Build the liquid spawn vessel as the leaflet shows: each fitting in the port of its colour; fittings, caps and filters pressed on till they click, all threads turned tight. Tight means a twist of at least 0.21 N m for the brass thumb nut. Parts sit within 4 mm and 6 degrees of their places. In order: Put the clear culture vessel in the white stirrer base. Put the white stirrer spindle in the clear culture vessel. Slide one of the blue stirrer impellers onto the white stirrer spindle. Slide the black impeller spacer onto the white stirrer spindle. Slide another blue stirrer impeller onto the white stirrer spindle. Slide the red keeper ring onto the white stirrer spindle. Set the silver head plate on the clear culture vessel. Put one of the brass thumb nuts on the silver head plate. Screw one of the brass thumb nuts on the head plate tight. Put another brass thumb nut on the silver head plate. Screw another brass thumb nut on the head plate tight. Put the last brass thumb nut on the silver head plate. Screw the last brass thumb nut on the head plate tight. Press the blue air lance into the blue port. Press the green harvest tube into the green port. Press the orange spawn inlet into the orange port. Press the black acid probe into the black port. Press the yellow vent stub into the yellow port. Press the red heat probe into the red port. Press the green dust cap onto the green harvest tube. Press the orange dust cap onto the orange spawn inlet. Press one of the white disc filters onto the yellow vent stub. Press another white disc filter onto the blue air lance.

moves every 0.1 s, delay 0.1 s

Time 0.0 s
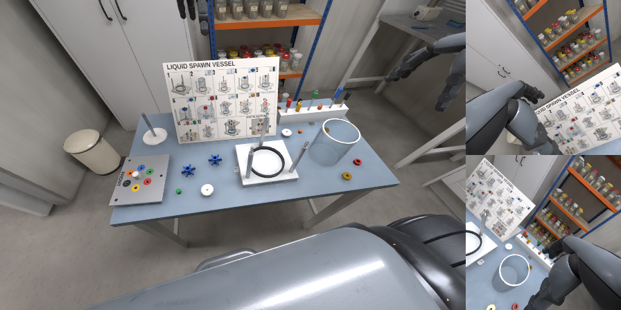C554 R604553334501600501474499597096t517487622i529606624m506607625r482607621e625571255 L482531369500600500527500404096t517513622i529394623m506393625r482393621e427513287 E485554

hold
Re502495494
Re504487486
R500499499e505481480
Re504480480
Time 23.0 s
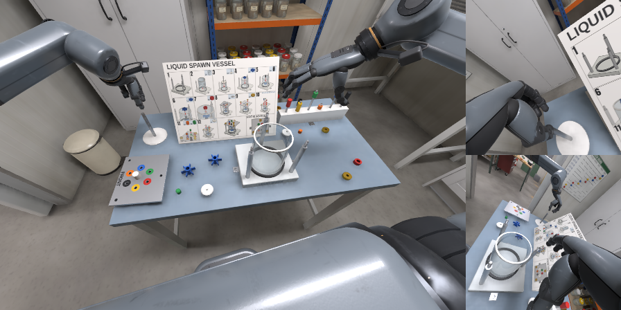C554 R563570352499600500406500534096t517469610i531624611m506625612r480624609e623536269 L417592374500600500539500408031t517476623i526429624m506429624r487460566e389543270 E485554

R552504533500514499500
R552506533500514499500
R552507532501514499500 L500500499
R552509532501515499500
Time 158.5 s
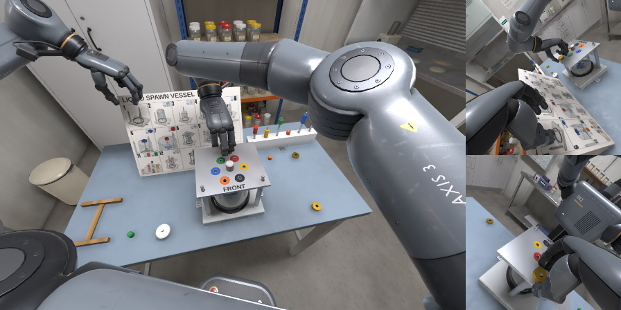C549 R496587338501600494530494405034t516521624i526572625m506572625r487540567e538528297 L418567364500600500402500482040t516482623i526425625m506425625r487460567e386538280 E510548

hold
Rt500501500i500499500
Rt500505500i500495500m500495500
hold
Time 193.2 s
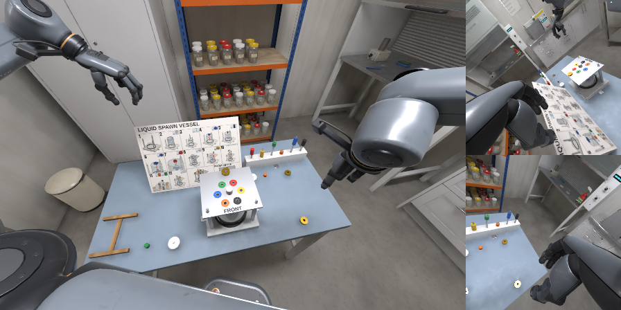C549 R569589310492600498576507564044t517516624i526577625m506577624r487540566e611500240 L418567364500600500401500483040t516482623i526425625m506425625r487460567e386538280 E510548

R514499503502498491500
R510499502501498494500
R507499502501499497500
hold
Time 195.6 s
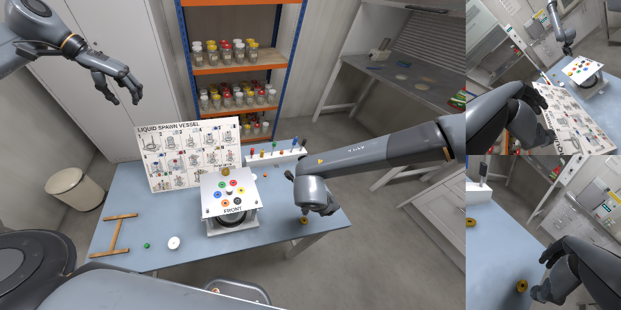C549 R573645311499600500596501526044t517516624i526577625m506577624r487540566e600530285 L418567364500600500401500483040t516482623i526425625m506425625r487460567e386538280 E510548

R500521499501505500500
R500514499500503500500
R500509500500502500500
R500506500500502500500
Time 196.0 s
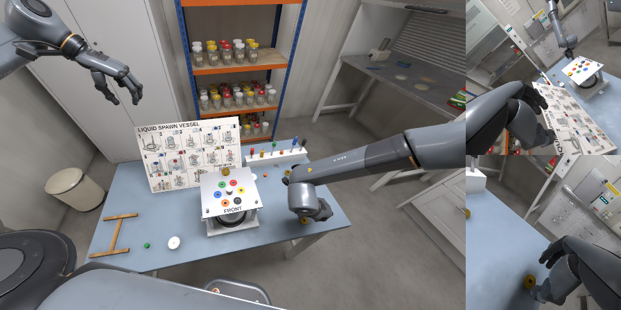C549 R573653311500600500598500520044t517516624i526577625m506577624r487540566e598536289 L418567364500600500401500483040t516482623i526425625m506425625r487460567e386538280 E510548

R500503500
hold
hold
R500506500t500502500i500499500m500499500
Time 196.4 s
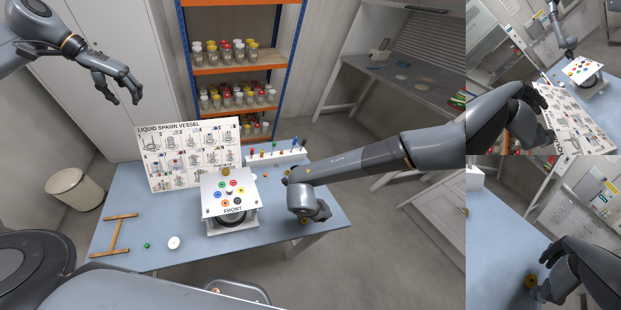C549 R573654311500600500598500520044t517516624i526577625m506577624r487540566e598537289 L418567364500600500401500483040t516482623i526425625m506425625r487460567e386538281 E510548

R499512500t500506500i500495500m500495500
R499517500
R499519501t500505500i500495500m500495500
R500517500t500504500i500495500m500495500
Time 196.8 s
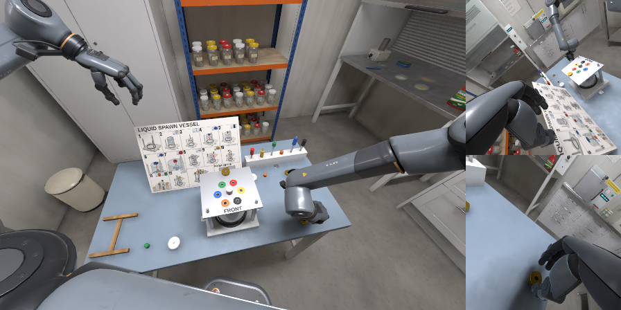C549 R573661311500600500598500520034t517522624i526572625m506572624r487540566e596543291 L418567364500600500401500483040t516482623i526425625m506425625r487460567e386538280 E510548

R500513500t500504500i500495500m500495500
R500507499t500505500i500495500m500495500
R500502500t500505500i500495500m500495500
Rt500505500i500495500m500495500
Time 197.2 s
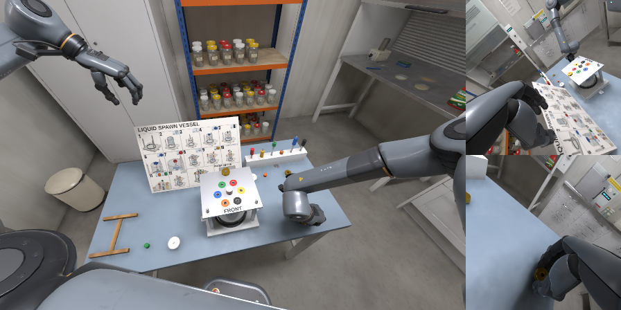C549 R572664312500600500598500520023t517526624i525566625m506567625r487540566e595546292 L418567364500600500401500483040t516482623i526425625m506425625r487460567e386538280 E510548

Rt500500499i500497500m500501500
Rt501513497i500495499m500495498r500500499
Rt502525491i499490496m500490495r500500497
Rt503529490i499487496m500487495
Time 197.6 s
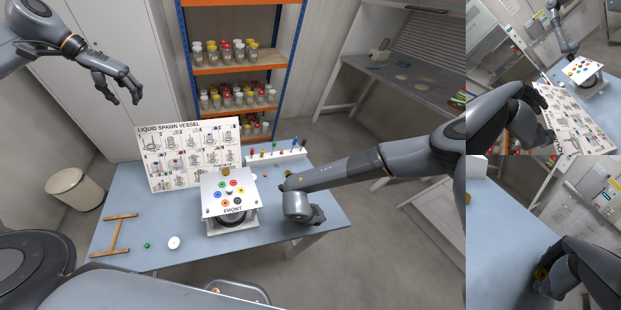C549 R572664312500600500598500520019t516529623i525564625m506566624r487540564e595546292 L418567364500600500401500483040t516482623i526425625m506425625r487460567e386538280 E510548

R500498499t503522493i499490497m500489496r500500497
R500490500i499490496r500500497
R498480500r500500497
R490467500r500500497
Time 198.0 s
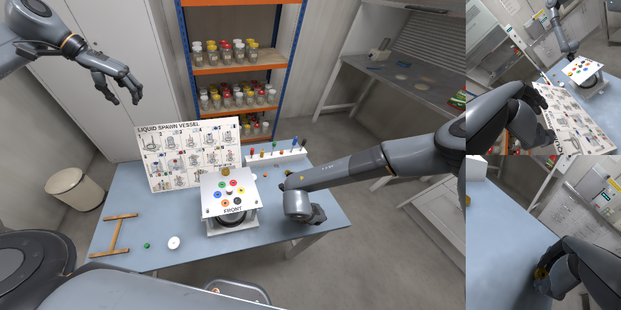C549 R572660312500600500598500520019t517529623i525564624m506566624r487540561e596542291 L418567364500600500401500483040t516482623i526425625m506425625r487460567e386538280 E510548

R482458499t503523492i499489497m500488495r500500497
R474452499t503526490i499488496m500487494
R469451499t504529489i499486496m500485494r500501498
R466451500t504530488i499485495m500484493
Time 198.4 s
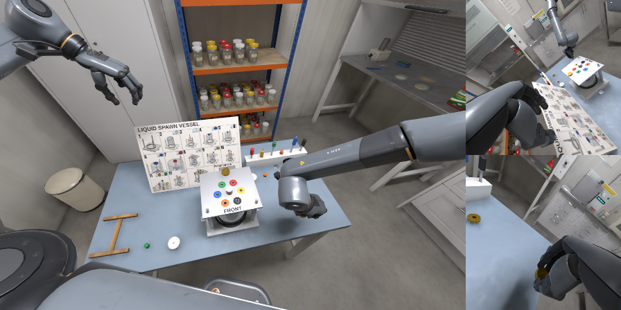C549 R561640311499600501598500520019t517529623i525564624m506566624r487540558e595530289 L418567364500600500401500483040t516482623i526425625m506425625r487460567e386538281 E510548

R464453499r500501499
R463454499r500501499e481476501
R461454499
R459456499
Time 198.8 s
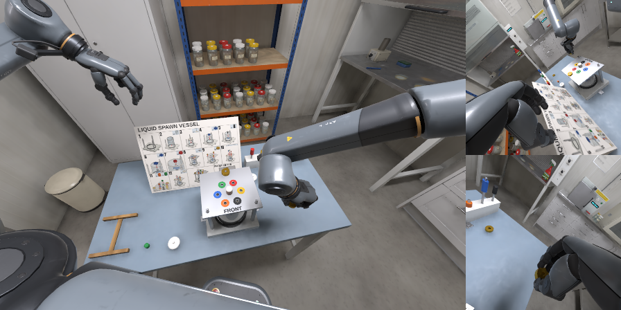C549 R545619311500600501598500520019t517529623i525564624m506566624r487542557e587520289 L418567364500600500401500483040t516482623i526425625m506425625r487460567e386538280 E510548

R458460499
R456466499
R457475499
R469495499
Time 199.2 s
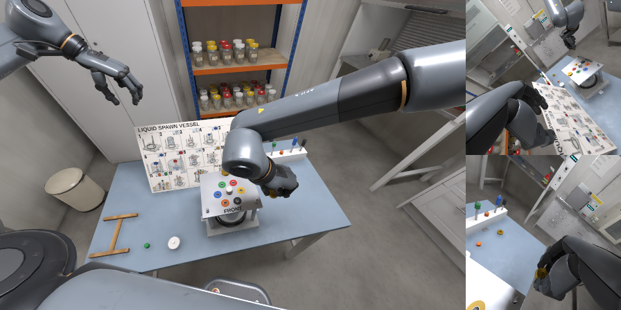C549 R524604310500600500598500520019t517529623i525564624m506566624r487542557e576515292 L418567364500600500401500483040t516482623i526425625m506425625r487460567e386538280 E510548

R482513499
R493518500500500500500
R499514500
R501509500
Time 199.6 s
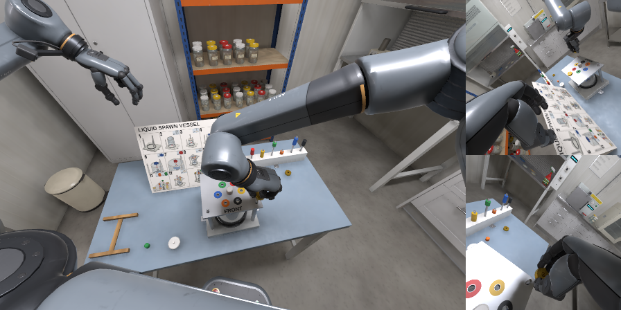C549 R521610310500600500598500520019t517529623i525564624m506566624r487542557e570519295 L418567364500600500401500483040t516482623i526425625m506425625r487460567e386538280 E510548

R501506500
hold
hold
hold
R499503501499500499500
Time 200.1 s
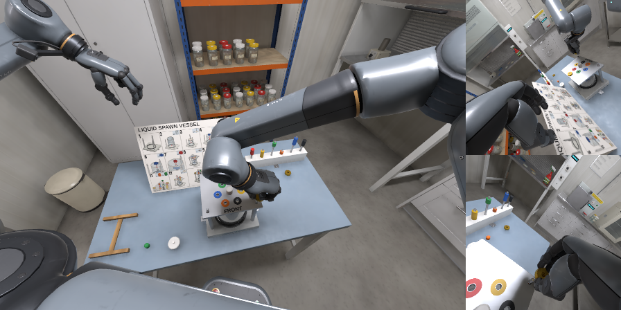C549 R521611310500600500598500520019t517529623i525564624m506566624r487542557e570519295 L418567364500600500401500483040t516482623i526425625m506425625r487460567e386538280 E510548

R497507501
R497510501500500499500
R498510501500500499500
R499510500
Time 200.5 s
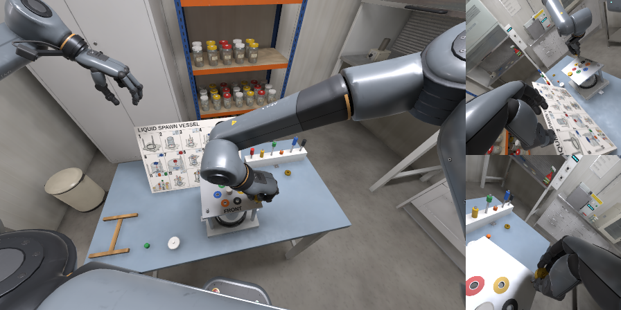C549 R520615310502600499598498520019t517529623i525564624m506566624r487542557e567522297 L418567364500600500401500483040t516482623i526425625m506425625r487460567e386538280 E510548

R500508500
R501505500
hold
hold
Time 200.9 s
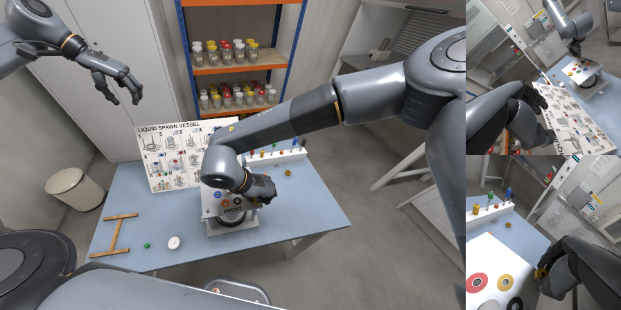C549 R520618310502600499598498520019t517529623i525564624m506566624r487542557e566524298 L418567364500600500401500483040t516482623i526425625m506425625r487460567e386538280 E510548

hold
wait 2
R501499499
hold
hold
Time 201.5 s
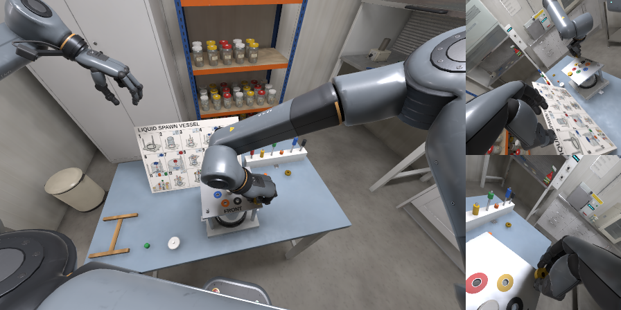C549 R520618310502600499598498520019t517529623i525564624m506566624r487542557e566524298 L418567364500600500401500483040t516482623i526425625m506425625r487460567e386538280 E510548

R501501499
R501503499500501500500
R501504499500502500500
R501503499500503500500
R502501499500507499500
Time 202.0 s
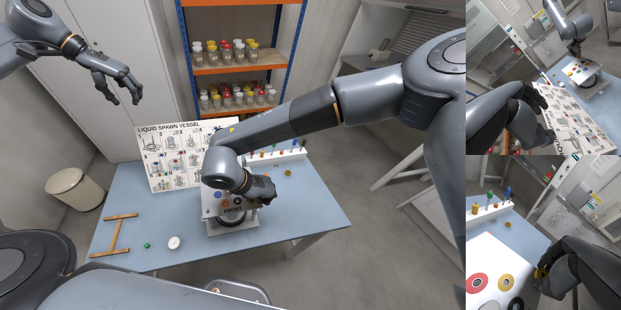C549 R520619310502600499599499517019t517529623i525564624m506566624r487542557e566524298 L418567364500600500401500483040t516482623i526425625m506425625r487460567e386538280 E510548

R502501499500513500500
R502501499499523500500e499507502
R502501499499534500500
R502501498500545499500
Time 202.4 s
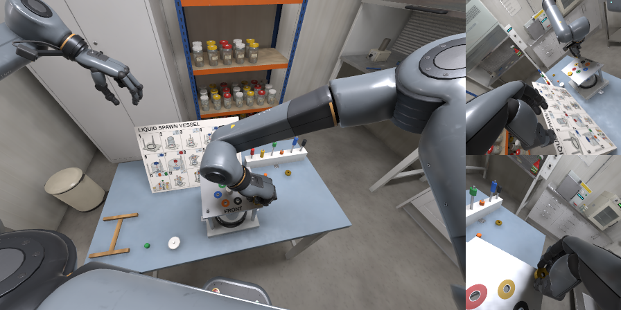C549 R521618311501600499600498491019t517529623i525564624m506565624r487542557e566527299 L418567364500600500401500483040t516482623i526425625m506425625r487460567e386538280 E510548

R502501498500553499500
R502501498500557500500
R501500497500557500500
R500500497499557500500
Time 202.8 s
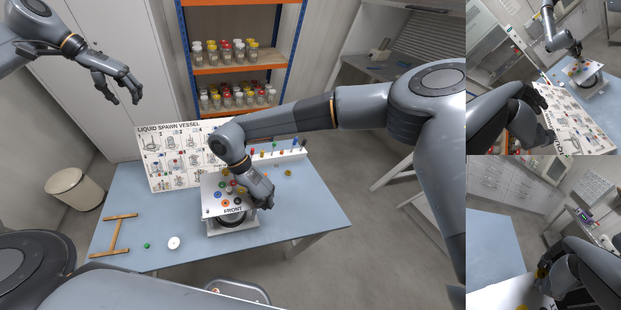C549 R521618310500600499555499417019t517529623i525564624m506565624r487542557e574535299 L418566364500600500401500483040t516482623i526425625m506425625r487460567e386538280 E510548

R500500497499557500500e536509490
R499500497500557500500
R498500497500557500500
R498500497499557500500
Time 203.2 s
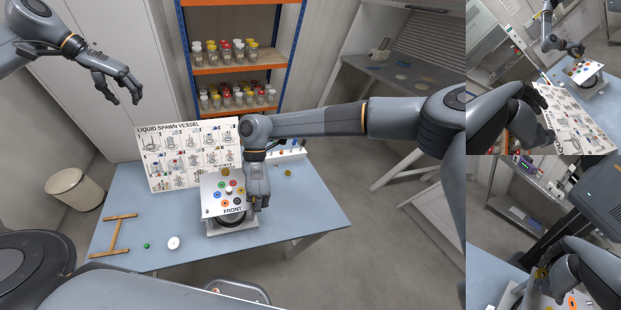C549 R521619310499600499473499404019t517529623i525564624m506565624r487542557e591538293 L418567364500600500401500483040t516482623i526425625m506425625r487460567e386538280 E510548

R498500498499557500500e541497472
R497500498500557500500
R497500498500557500500
R497500499500557500500
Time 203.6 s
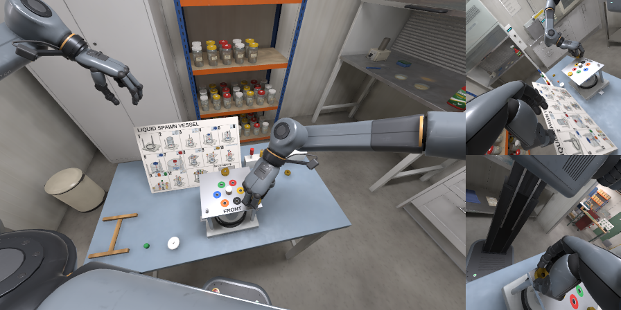C549 R521619309499600500415499448019t517529623i525563624m506565624r487542557e607535280 L418566364500600500401500483040t516482623i526425625m506425625r487460567e385538281 E510548

R497500500500556500500e514474474
R497500500501549500500
R497501500501544500500
R498501501500535500500
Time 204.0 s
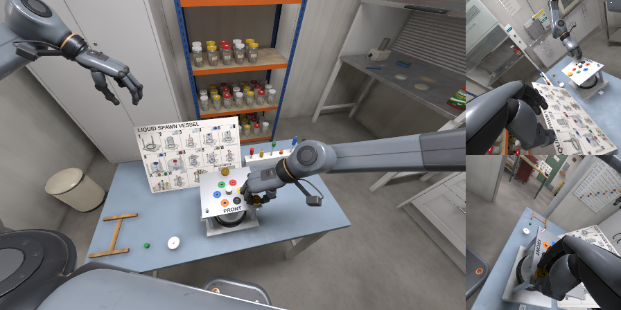C549 R520619309499600502403498525019t517529623i525563624m506565624r487542557e607519273 L418566364500600500401500483040t516482623i526425625m506425625r487460567e385538281 E510548

R499500502500518500500
R500500502
R500500501501500499500t504532487r500501500
hold
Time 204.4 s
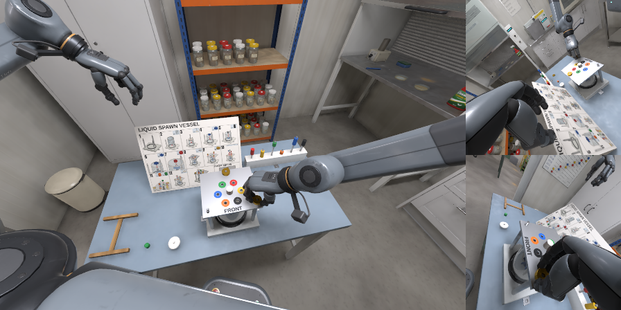C549 R520619309498600501412498548019t517528623i525563624m506565624r487542557e601511274 L418567364500600500401500483040t516482623i526425625m506425625r487460567e386538281 E510548

hold
R500500501500499500500t502520494i499491497m500491496
R501500501500497500500t500504499i500499499m500498499
Rt500499500i500501500m500501500
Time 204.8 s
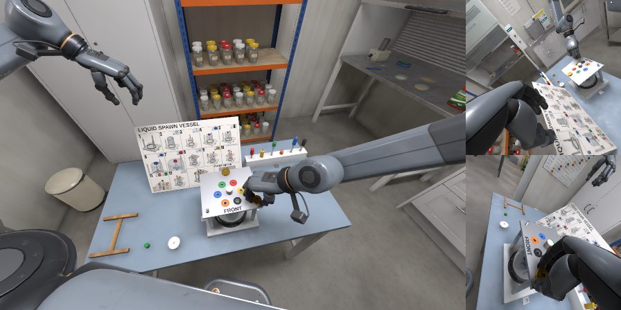C549 R520619309498600502412498548019t516528623i525563624m506565624r486543557e602512274 L418567364500600500401500483040t516482623i526425625m506425625r487460567e386538281 E510548

R501500500500496500500t500499500i500501500m500501500
R500500500500492500500t500498500i500501500m500502500
R500500499500486500500t500498500i500502500m500502500
R500500500500474500500t500494500i501506500m500506500r500499503
